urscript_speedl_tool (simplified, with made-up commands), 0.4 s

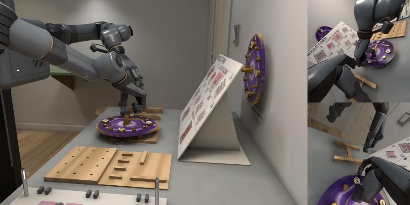R -78 277 902, 0 100 -1, 72 1 69, 15, tips 17 25 108, 26 68 109, 6 44 75, -13 40 67. L -119 192 1009, -1 100 0, -74 0 68, 96, tips 17 13 122, 29 -105 124, 6 -107 125, -18 -107 121. Base. Camera 313, 0 25 97, 100 0 0

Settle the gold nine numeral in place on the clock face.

right: speedl(in_tool([-0.001, -0.003, 0.015, 0.00, 0.00, 0.00]), a=5)
right: rq_move(236)
right: set_thumb([0.000, 0.008, 0.002])
right: set_index([-0.001, -0.020, 0.000])
right: set_middle([0.000, 0.000, 0.000])
right: set_ring([0.000, 0.000, 0.000])
left: speedl(in_tool([0.000, 0.000, 0.000, 0.00, 0.00, 0.00]), a=5)
left: rq_move(0)
left: set_thumb([0.000, 0.000, 0.000])
left: set_index([0.000, 0.000, 0.000])
left: set_middle([0.000, 0.000, 0.000])
left: set_ring([0.000, 0.000, 0.000])
set_base([0.000, 0.000, 0.000])
